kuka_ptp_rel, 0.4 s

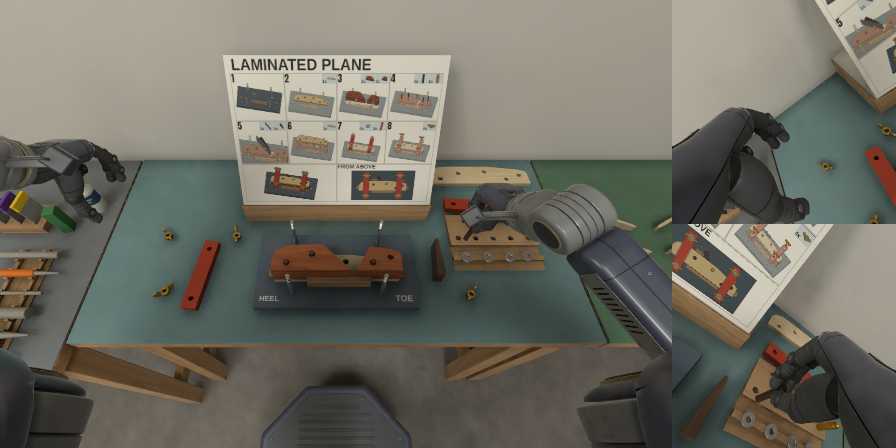R joints 85 54 -97 118 33 -68 34, 445 -272 129, 4 0 -100, 100 -1 4, 0, tips 15 40 124, 24 54 125, 6 57 125, -10 42 58, -22 41 52. L joints 89 66 -70 113 64 -81 14, 430 377 242, 0 0 -100, -100 0 0, 67, tips 15 -6 125, 24 -88 125, 7 -88 126, -10 -41 66, -22 -39 60. Torso joints 679. Base. Head 0 57. Camera 102 1 667, 54 0 -84, 0 -100 0

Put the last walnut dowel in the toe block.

R: PTP_REL {A1 -15.74, A2 -4.43, A3 1.45, A4 7.97, A5 -10.61, A6 -15.90, A7 14.67}
R: GRIP(0.0)
L: PTP_REL {A1 0.01, A2 0.03, A3 0.04, A4 0.00, A5 0.05, A6 -0.02, A7 -0.01}
